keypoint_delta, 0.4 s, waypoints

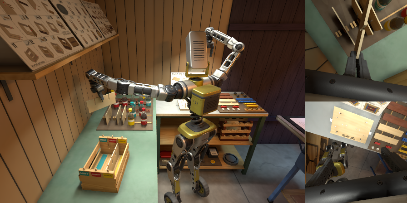R 478 317 1525, 0 100 0, 86 0 51, 110. L -394 561 1168, 18 97 18, 72 0 -69, 5. Base. Camera 826, 0 45 89, 100 0 0

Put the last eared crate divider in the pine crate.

R499500500 L499500498498500503504500496 B500500580
